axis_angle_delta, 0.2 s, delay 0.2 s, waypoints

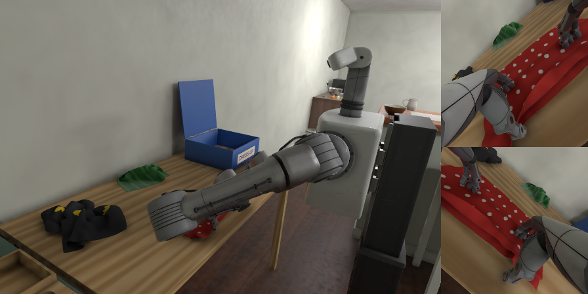R 464 -101 796, -2 0 -100, 99 14 -2, 87, tips 11 3 134, 24 107 133, 7 106 133, -12 98 132. L 479 112 796, -2 0 -100, -99 13 2, 93, tips 11 -1 133, 24 -111 133, 6 -108 133, -11 -98 131. Base. Camera -34 971 1426, 46 -84 -31, -86 -50 7

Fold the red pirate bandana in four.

right position: -0.5 0.0 -0.1; rotation: -0.50 0.86 0.07 0.4; gripper: 9.9; thumb: -0.1 -0.7 0.0; index: 0.1 0.0 0.2; middle: -0.1 1.1 0.1; ring: 0.0 0.9 -0.1
left position: -0.6 0.0 -0.1; rotation: -0.28 0.81 -0.52 0.7; gripper: 10.1; thumb: -0.1 0.5 0.1; index: 0.1 0.4 0.3; middle: 0.1 -0.9 0.1; ring: 0.0 -0.9 0.0
base: 0.1 0.0 0.0
